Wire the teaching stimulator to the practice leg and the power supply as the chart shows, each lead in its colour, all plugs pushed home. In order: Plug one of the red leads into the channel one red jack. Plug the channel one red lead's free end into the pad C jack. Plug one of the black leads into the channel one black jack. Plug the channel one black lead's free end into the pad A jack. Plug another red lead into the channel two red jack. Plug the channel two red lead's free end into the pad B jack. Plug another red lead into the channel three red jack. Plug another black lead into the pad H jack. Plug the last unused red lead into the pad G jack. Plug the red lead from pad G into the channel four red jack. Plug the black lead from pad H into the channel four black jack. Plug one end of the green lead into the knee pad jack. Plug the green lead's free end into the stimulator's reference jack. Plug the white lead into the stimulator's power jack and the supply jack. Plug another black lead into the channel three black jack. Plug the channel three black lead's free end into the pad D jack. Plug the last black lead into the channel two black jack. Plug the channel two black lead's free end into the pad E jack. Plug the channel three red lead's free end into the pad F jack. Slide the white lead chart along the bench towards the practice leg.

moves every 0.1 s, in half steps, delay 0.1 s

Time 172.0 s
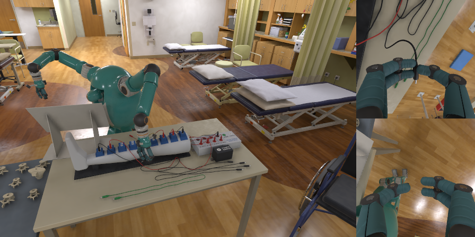C529 R248664608501600500422501562019t500482630i512517631m488518630e250599682 L466689467512597480570477432002t500511628i512492629m488491629e463584537

L621484538485490485500
L618488545486496481500
L615490550486498477500
L610492557487502475500
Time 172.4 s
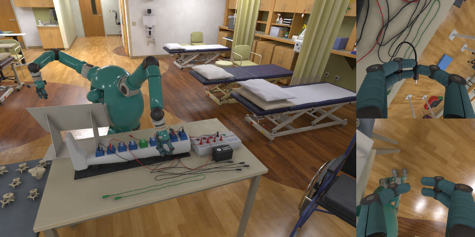C529 R248664608501600500422501562019t500482630i512517631m488518630e250599682 L490686475524593472569463438002t500511628i512492629m488491629e461579541

L607494560490506474500
L594496559492510473500
L584496558494514473500
L581496559495516472500e464524452
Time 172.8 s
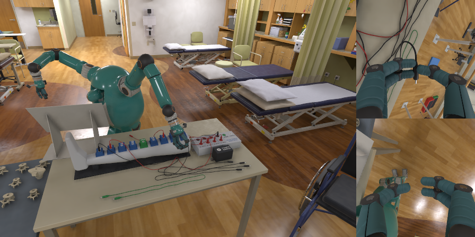C529 R248664608501600500422501562019t500482630i512517631m488518630e250599682 L514684490541583462555444438002t500511628i512492629m488491629e452576537

L587496566495518467500
L589496572497522462500
L585492574499526458500
L575490574501528452500
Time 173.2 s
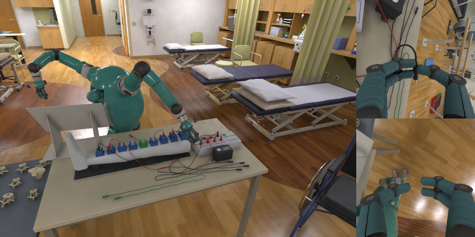C529 R248664608501600500422501562019t500482630i512517631m488518630e250599682 L531683503553571454531433433002t500511628i512492629m488491629e451583530

L561488570505528450500
L547488562505528448500
L534490556509530445500
L523492547510528443500
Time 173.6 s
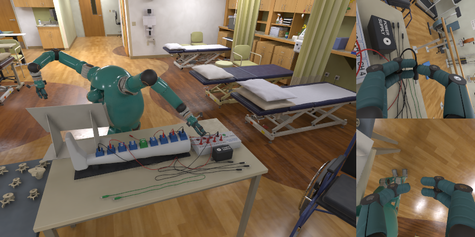C529 R248664608501600500422501562019t500482630i512517631m488518630e250599682 L544680518565550443490431428002t500511628i512492630m488491629e460593528

L514496539510528443500
L507500534511528444500
L503502532511528444500
L497506536510532443500
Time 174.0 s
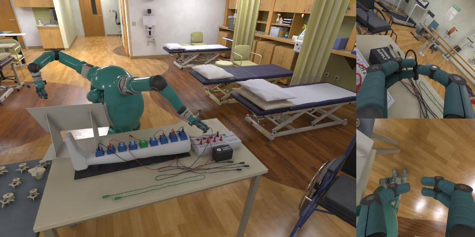C529 R248664608501600500422501562019t500482630i512517631m488518630e250599682 L547678526568527432449451429002t500511628i512492630m488491629e472603532

L491508540508536447500
L488510547505540450500
L482512556502544455500
L479518554499544467500e557550584
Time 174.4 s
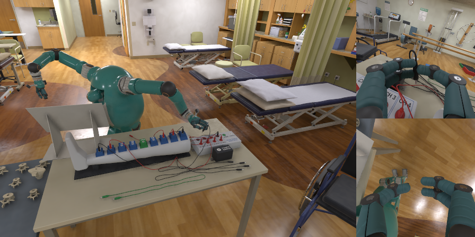C529 R248664608501600500422501562019t500482630i512517631m488518630e250599682 L544680535553506416417482447002t500511628i512492630m488491629e486615543

L484518541498534480500e548522589
L491512531498526484500e535506579
L491512525499522487500e525506568
L491514525500522489500e520510563
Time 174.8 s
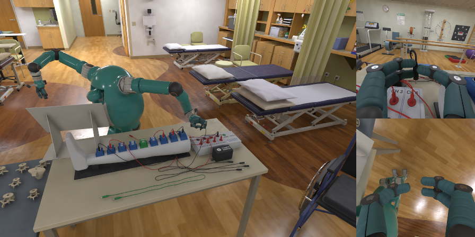C529 R249664608501600500422501562019t500482630i512517631m488518630e251599682 L541683543532498405405496468002t500511628i512492630m488491629e497622561

L492528529500526489500e519530565
L492560534499532488500
L493580532499528493500
L494576519502518496500
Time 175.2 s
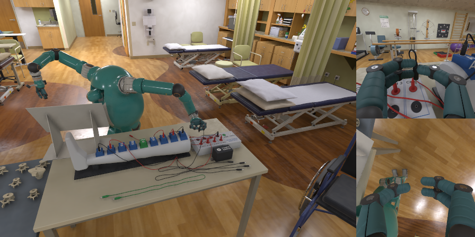C529 R248664608501600500422501562019t500482630i512517631m488518630e251599682 L538692550511495401401504489002t500511628i512492630m488491629e501631576

L496552505
L498524499
hold
hold
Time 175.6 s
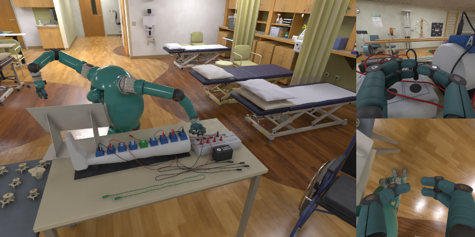C529 R248664608501600500422501562019t500482630i512517631m488518630e250599682 L537702551506496400400505494002t500511628i512492630m488491629e500642583

hold
hold
L500504500498500499500
L500510500496500498500
L500512500
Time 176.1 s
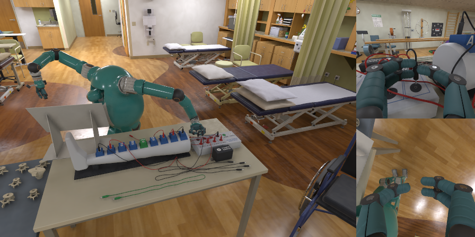C529 R248664608501600500422501562019t500482630i512517631m488518630e251599682 L537702551506495400400505494002t500511628i512492630m488491629e500643583

L500510500
L501508498
L502506496
L500508496
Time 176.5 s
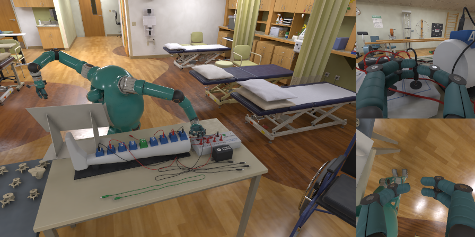C529 R248664608501600500422501562019t500482630i512517631m488518630e251599682 L537704551506495400400506494002t500511628i512492630m488491629e500645585

L499508497
L500508500
L502508501
hold
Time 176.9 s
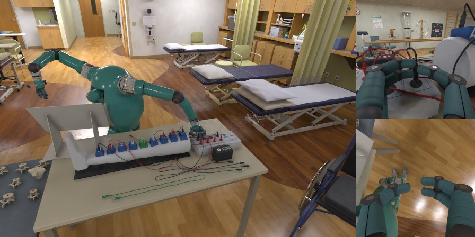C529 R248664608501600500422501562019t500482630i512517631m488518630e251599682 L537706551506494400400506494002t500511628i512492630m488491629e500647585

L499504502500500500500
hold
L500502500
L500504500
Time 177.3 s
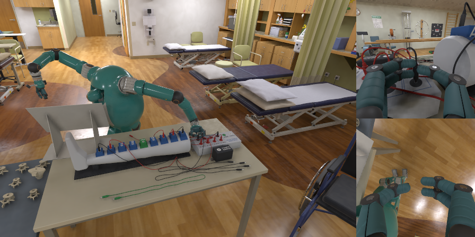C529 R248664608501600500422501562019t500482630i512517631m488518630e251599682 L537706551505494400400506494002t500511628i512492630m488491630e499648585

L500510500
L499516502
L501516503
L501518503
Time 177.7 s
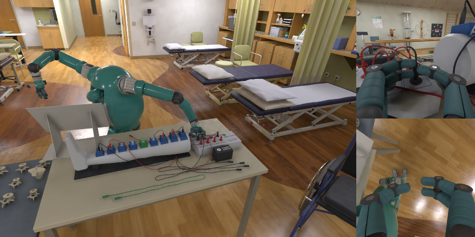C529 R248664608501600500422501562019t500482630i512517631m488518630e250599682 L537708551505494400400506494002t500511628i512492630m488491630e499649586

L499520502
L499518502
hold
L499516502502500501500
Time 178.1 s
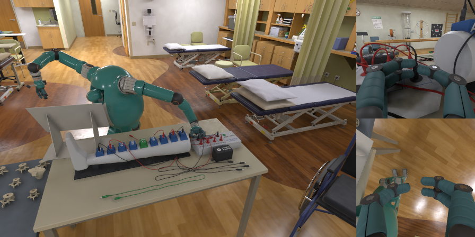C529 R248665608501600500422501562019t500482630i512517631m488518630e251599682 L537709551505494400400507495002t500511628i512492630m488491630e499651587

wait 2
L502506501t500485490i500513493m500513493
L499508502t500494496i500504497m500505497
L499506502t500504500i500494500m500495500
L498500504t500507501i500491501m500492501
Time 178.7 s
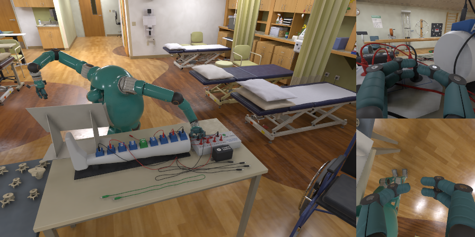C529 R248665608501600500422501562019t500482630i512517631m488518630e250599682 L537709551505494400400506494002t500511629i512492630m488491630e499650587

L499480513t500508502i500490501m500492501
L498452519t500505501i500494501
L499422513502496501500t500502500i500498500m500498500
L502402496503488503500e509392458
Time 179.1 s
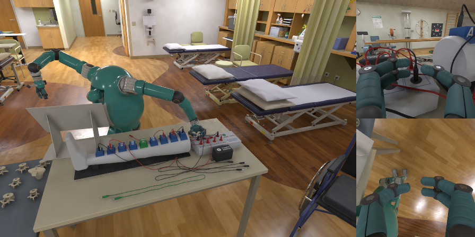C529 R249664608501600500422501562019t500482630i512517631m488518630e251599682 L537704554506495400400506494019t500519630i512482631m488483631e500646586

L506406466506472511500e498382434
L509426440508458521500e478394395
L509448430508450526500t500499500e458422366
L510464432508448527500e438444357
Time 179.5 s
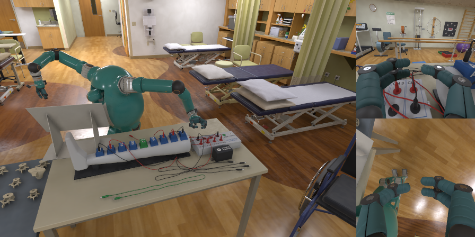C529 R249664608501600500422501562019t500482630i512517631m488518630e250599682 L539685547526501403404498474019t500519629i512482631m488483631e499622570

L512474438506448531500e423454366
L512480442503448534500
L512484447498450539500
L513488451497452542500e401452417
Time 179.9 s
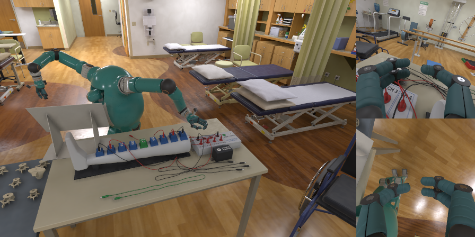C529 R248664608501600500422501562019t500482630i512517631m488518630e250599682 L543679534559516421424480439018t500518629i512482631m488483631e483610541

L509492454493454545500e405456432
L506494457489456545500e414456452
L503498458486460546500
L500500456483462549500
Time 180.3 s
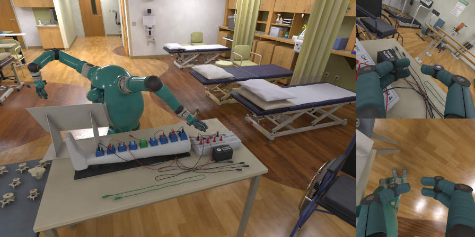C529 R248664608501600500422501562019t500482630i512517631m488518630e251598682 L545678525574535443459456420018t500518629i512482631m488483631e463601526

L494506454481462548500
L487510449479462548500
L479512443478464549500
L470512439478466549500
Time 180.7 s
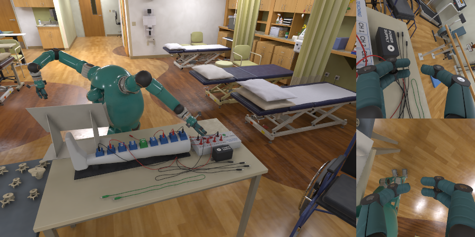C529 R248664608501600500422501562019t500482630i512517631m488518630e251598682 L543680513571557459508436424018t500518629i512482631m488483631e451591524

L457512433480468546500
L446512428481472544500
L433512425483476543500
L422516424487480540500
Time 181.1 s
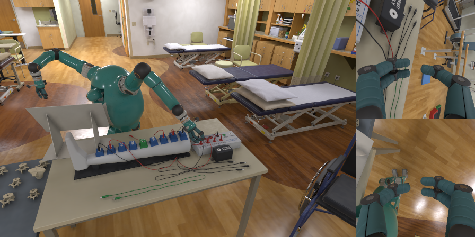C529 R248664608501600500422501562019t500482630i512517631m488518630e251598682 L534683500559572463542434438018t500518629i512482631m488483631e452583530

L414518423490488537500
L406518426494494534500
L400520430500498530500
L397520431503502528500
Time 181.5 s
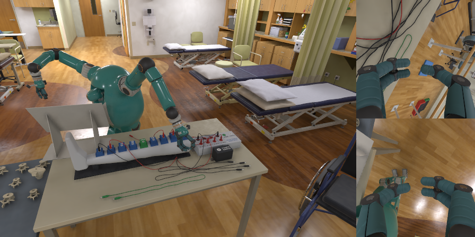C529 R249664608501600500422501562019t500482630i512517631m488518630e251598682 L515686483541583463566445449018t500518629i512482631m488483631e457579536

L394520434507508525500e517516501
L392518438509512524500
L392520442512516518500
L390516441515522515500
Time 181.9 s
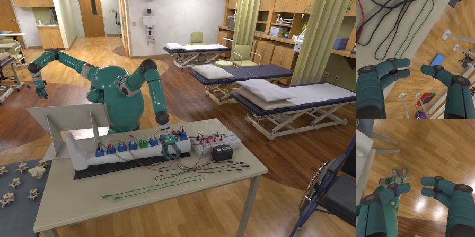C529 R249665608501600501422501562019t500482630i512517631m488518630e250599682 L492691469523591466572461443018t500518629i512482631m488483631e459582536

L389520445519526511500
L391522450520530509500e531566474
L406520461516528507500e553586484
L424514469514522504500
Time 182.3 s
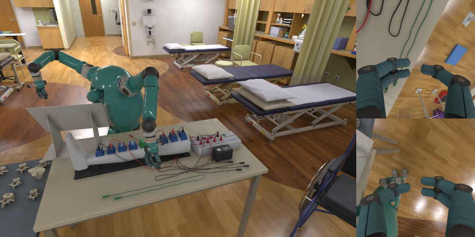C529 R248664608501600500422501562019t500482630i512517631m488518630e250599682 L467695457509597476562476426018t500518629i512482631m488483631e463593530

L433512473512518503500e557636490
L435516474513516501500
L423518471511518500500e487632464
L420520474511518500500e461610459
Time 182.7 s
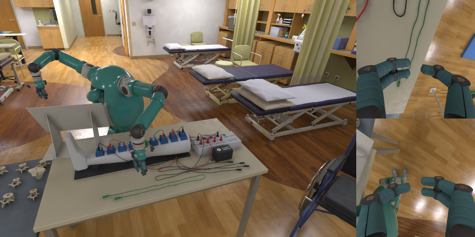C529 R249664608501600500422501562019t500482630i512517631m488518630e251599682 L451698450503599484551485415018t500518629i512482631m488483631e474621527

L407526473513518501500e436592452
L393530471513518501500
L382536470513516501500
L379536471511514500500
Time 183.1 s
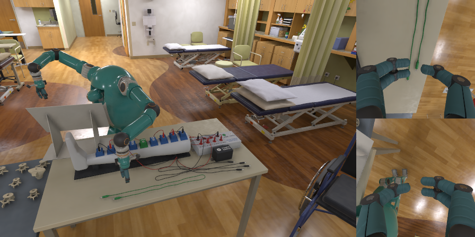C529 R249665608501600500422501562019t500482630i512517631m488518630e250599682 L431704444501600494539494408018t500518629i512482631m488483631e460642516

L387546475506514501500
L400554478504512502500
L431556483502508501500
L457552488
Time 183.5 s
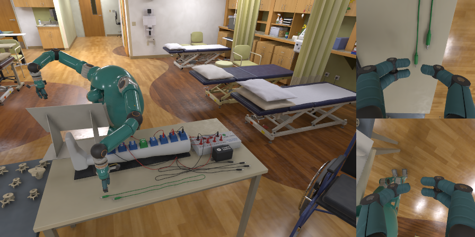C529 R248664608501600500422501562019t500482630i512517631m488518630e251599682 L406713438500600500529500404018t500518629i512482631m488483631e436650507

L481534494500502500500
hold
L500502500
hold
